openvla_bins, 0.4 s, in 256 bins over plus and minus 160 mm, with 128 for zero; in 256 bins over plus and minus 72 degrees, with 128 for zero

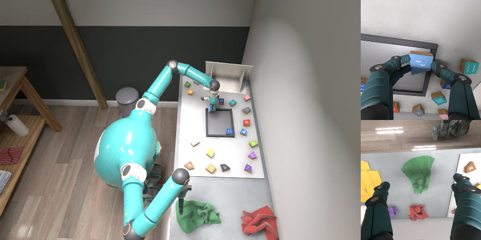R 6 373 1159, 2 60 80, 4 -80 60, 126, tips 0 -75 146, 12 74 147, -12 74 147. L 226 -84 1732, 2 59 80, -3 -80 59, 38, tips 0 28 145, 12 -28 146, -12 -26 146. Base. Camera 1412, -2 -60 -80

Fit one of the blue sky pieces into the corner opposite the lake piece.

128 128 128 128 128 128 255 128 128 128 128 128 128 128 128 128 128 136 138 127 127 128 46 128 128 128 128 128 128 128 128 128 128 128 128
